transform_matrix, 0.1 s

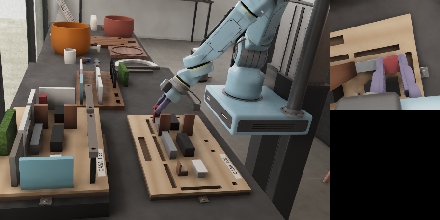R 467 230 66, 59 1 -81, 0 -100 -1, 20. Base. Camera 719 1223 508, -24 -89 -40, -97 22 11
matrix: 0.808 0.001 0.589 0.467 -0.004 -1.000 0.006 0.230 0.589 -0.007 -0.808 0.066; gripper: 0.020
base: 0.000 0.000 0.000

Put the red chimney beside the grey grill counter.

matrix: 0.808 0.002 0.588 0.467 -0.003 -1.000 0.007 0.232 0.588 -0.008 -0.808 0.066; gripper: 0.035
